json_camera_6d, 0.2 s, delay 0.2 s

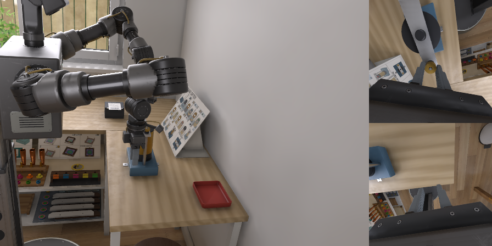R -188 135 1146, -12 91 39, 33 41 -85, 32. L -199 -40 1470, -12 91 39, -95 -22 21, 27. Base. Camera 1556, 13 -91 -39
{"right": {"position": [-0.188, 0.135, 1.146], "rotation": [0.935, -0.023, 0.354, 0.332, 0.408, -0.850], "gripper": 0.032}, "left": {"position": [-0.199, -0.040, 1.470], "rotation": [-0.278, 0.349, -0.895, -0.952, -0.220, 0.211], "gripper": 0.027}, "base": [0.000, 0.000, 0.000]}

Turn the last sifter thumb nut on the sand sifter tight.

{"right": {"position": [-0.188, 0.136, 1.146], "rotation": [0.935, -0.024, 0.354, 0.332, 0.409, -0.850], "gripper": 0.032}, "left": {"position": [-0.199, -0.040, 1.470], "rotation": [-0.677, 0.213, -0.704, -0.725, -0.352, 0.592], "gripper": 0.042}, "base": [0.000, 0.000, 0.000]}
